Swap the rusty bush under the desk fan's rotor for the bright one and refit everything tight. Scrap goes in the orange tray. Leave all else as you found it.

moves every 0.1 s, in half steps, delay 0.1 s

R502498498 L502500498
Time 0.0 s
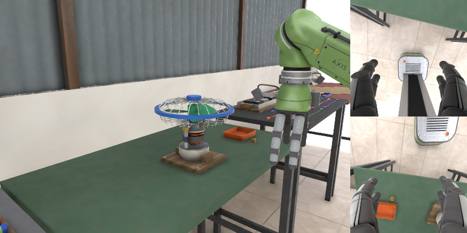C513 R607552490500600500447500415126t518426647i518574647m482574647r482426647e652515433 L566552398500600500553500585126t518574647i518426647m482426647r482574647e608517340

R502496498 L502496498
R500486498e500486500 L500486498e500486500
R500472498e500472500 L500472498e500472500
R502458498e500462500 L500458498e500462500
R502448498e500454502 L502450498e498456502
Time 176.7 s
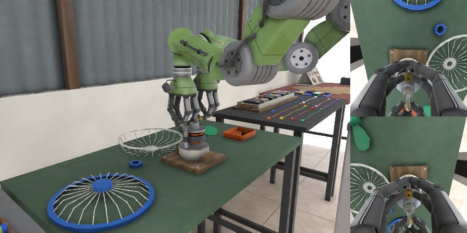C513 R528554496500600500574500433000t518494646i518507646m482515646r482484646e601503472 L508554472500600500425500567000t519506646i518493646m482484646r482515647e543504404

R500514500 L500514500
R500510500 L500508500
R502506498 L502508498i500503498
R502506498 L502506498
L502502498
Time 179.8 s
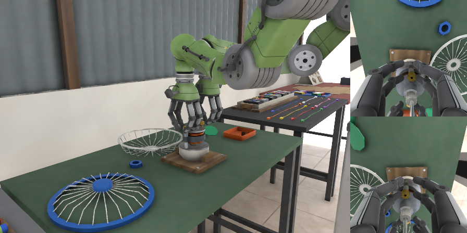C513 R531558495500600500574500433018t518483647i518517647m482517647r482477649e603505471 L510559472499600500425500566018t519517647i518483647m482483646r482522648e544506403

R491498519 L489498519
R476500504r500501500 L474498504r500499500
R469500486 L471500486
R474498472 L474500474
R482496467m500495499 L482500467m500505499
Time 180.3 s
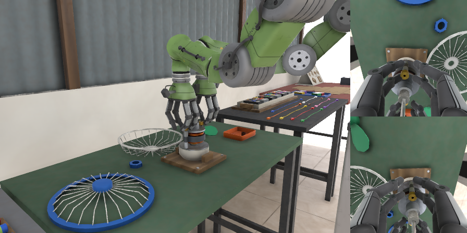C513 R527558498500600500574500433018t518483647i518517647m482523648r482484647e600505472 L507559475501600500426501567018t519517647i518483647m482477648r482516646e541505407

R496498470m500492498 L494498468
R513500481 L513500481m500507499
R529500492m500499499 L528500494m500502500
R533498510 L533498510m500499500
R531498524m500501500 L531498524m500499500
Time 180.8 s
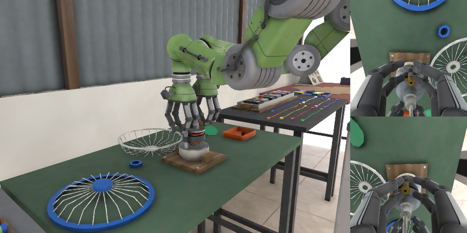C513 R529558493499600500574501433018t518483647i518517647m482516646r482478648e603505470 L508559470500600500426499567018t519517647i518483647m482484647r482522648e544506402

R520502531 L522500531m500499500
R506500528r500508497 L508500529r500492498
R489498519r500506498 L489498517
R476498504r500501499 L474498504r500499500
R471500486 L469500486
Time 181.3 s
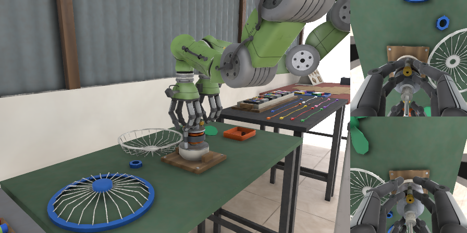C513 R530558499500600500574500433018t518483647i518517647m482517646r482484646e602505472 L509559476500600500426500567018t519517647i518483647m482483647r482516646e542505406

R474500474r500499501 L474498474
R482496467m500495499 L482498467r500501500
R496498468m500492498 L494500468m500508498
R513500479m500494499 L513500479m500507498
R526500494m500499500 L528498494m500502500
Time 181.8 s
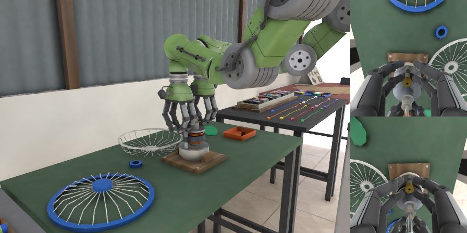C513 R526558493500600500574500433018t518483647i518517647m482517646r482483647e599505471 L505559470500600500426500567018t519517647i518483647m482483647r482517647e542505403

R533498510 L533498510
R531498524 L531500524m500499500
R522502531 L522500531r500494499
R506500530r500509497 L506500528r500492498
R489498519 L489498517
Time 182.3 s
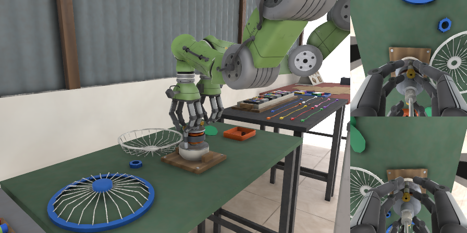C513 R531558497500600500574500433018t518483647i518517647m482516646r482481647e604505471 L511559474500600500426500567018t519517647i518483647m482484646r482518647e543506404

R474498502r500501499 L476498504r500499500
R471500486 L471500486r500501500
R474498474r500499501 L474500474
R482498467m500495499 L482500467
R496498468m500492498 L494498468m500507499
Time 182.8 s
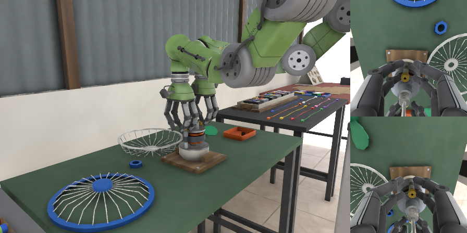C513 R526558496500600500574500433018t518483647i518517647m482523648r482483646e599505472 L506559473500600500426500567018t519517647i518483647m482477648r482517646e542505406

R513500479 L511500479m500507499
R526498494m500499500 L526500494m500502500
R533500510 L533498510
R531500522 L531498520m500499500
R523502518r500505498 L523500518r500495499
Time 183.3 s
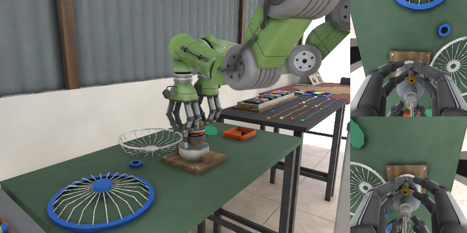C513 R530558494499600500574501433018t518483647i518517647m482517647r482477648e603505470 L509559471500600500426499567018t519517647i518483647m482484647r482523648e544506402

Rr500508497 L514500507r500492498
Rr500509497 Lr500491498
Rr500509497 Lr500492498
R502498496r500510497
Lr500493498
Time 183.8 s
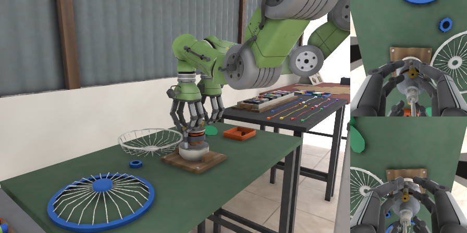C513 R532558496500600500574500433018t518483647i518517647m482517647r482479647e604506470 L511559473500600500426500567018t519517647i518483647m482483647r482519647e544506403

R502498498r500511497 L500500498r500492498
R501498508r500511497 L499498508
R497498518r500511497 L497498518r500492498
R487498515r500509497 L487498515
R476500504r500501500 L476498506r500502500
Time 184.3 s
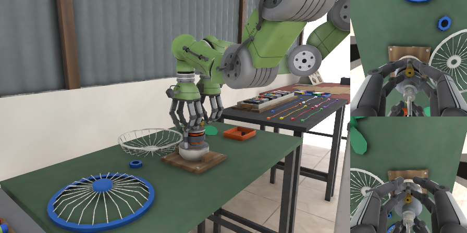C513 R531558498500600500574500433018t518483647i518517647m482517647r482488645e603505471 L510559475500600500426500567018t519517647i518483647m482483647r482512645e543506405

R471500490r500495502 L471500490r500505501
R473498476r500493502 L473500476
R484498469m500494498 L482500467r500503501
R496500468m500492498 L494498468m500508498
R511500479m500494498 L511500479m500507498
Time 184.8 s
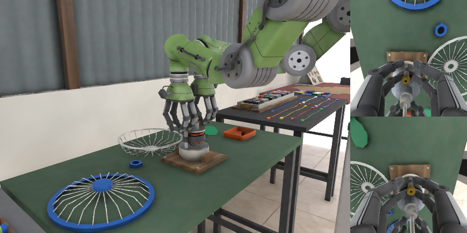C513 R526558494500600500574500433018t518483647i518517647m482519647r482484646e599505472 L505559471500600500426500567018t519517647i518483647m482480647r482516646e542505405

R527498492m500499500 L527500492m500502499
R533498510 L533498510
R531500524 L531498524m500499501
R522502531r500505499 L522500529
R508500529r500508498 L508500529r500493498
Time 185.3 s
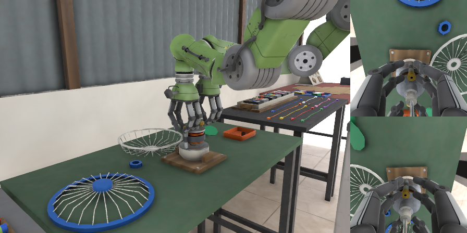C513 R531558495500600500574500433018t518483647i518517647m482516647r482477648e603506471 L510559472500600500426500567018t519517647i518483647m482484646r482522648e543506403

R489498519r500506499 L489498519
R474498504r500502500 L474498504r500499500
R471500486r500499500 L471500486
R474500472r500499500 L474500474
R482498467 L482500467m500504498
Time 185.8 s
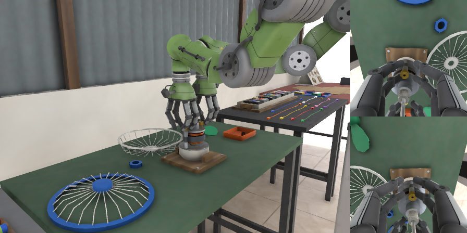C513 R527558498500600500574500433018t518483647i518517647m482523648r482484646e600505472 L507559475501600500426500567018t519517647i518483647m482478648r482517647e541505407

R494498470m500493498 L494498468m500508498
R513498479m500495498 L511500479m500507498
R529498492m500499500 L526500494m500502500
R533500510 L533498510
R531500524 L531498522m500499500
